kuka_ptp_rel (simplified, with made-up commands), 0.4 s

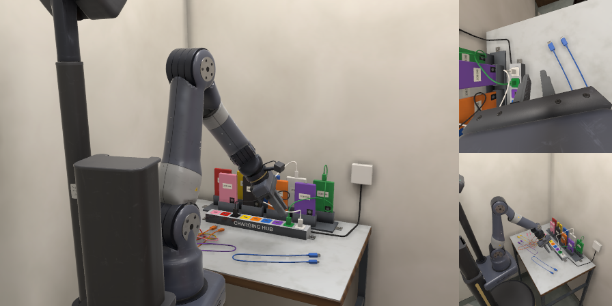R joints 17 20 112 -49 35 -69, 416 -210 131, 21 -52 -83, -98 -6 -21, 23. Torso joints 494. Base. Camera -804 -391 590, 94 27 -22, 27 -96 -1

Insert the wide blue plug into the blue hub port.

PTP_REL {A1 5.24, A2 7.58, A3 6.30, A4 -30.33, A5 -2.88, A6 14.06}
